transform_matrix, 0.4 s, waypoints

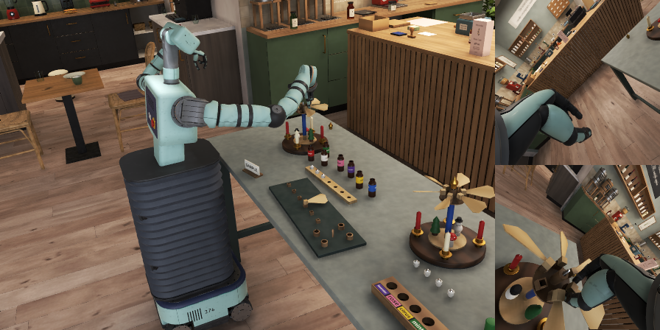R 648 -56 202, 2 0 -100, 59 80 1, 10, tips 12 24 104, 13 56 106, 5 36 59. L 319 546 313, 0 0 -100, -100 -9 0, 10, tips 13 -23 104, 13 -56 105, 5 -36 63. Base. Camera -278 -1816 928, 29 84 -45, 93 -36 -10
right matrix: -0.804 0.594 0.018 0.648 0.594 0.805 0.004 -0.056 -0.012 0.014 -1.000 0.202; gripper: 0.010; thumb: 0.012 0.024 0.104; index: 0.013 0.056 0.106; middle: 0.005 0.036 0.059
left matrix: 0.086 -0.996 0.005 0.319 -0.996 -0.086 -0.001 0.546 0.002 -0.004 -1.000 0.313; gripper: 0.010; thumb: 0.013 -0.023 0.104; index: 0.013 -0.056 0.105; middle: 0.005 -0.036 0.063
base: 0.000 0.000 0.000

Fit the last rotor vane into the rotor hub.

right matrix: -0.807 0.590 0.018 0.646 0.590 0.807 0.004 -0.059 -0.012 0.013 -1.000 0.225; thumb: 0.013 0.024 0.104; middle: 0.005 0.036 0.061
left index: 0.013 -0.055 0.105
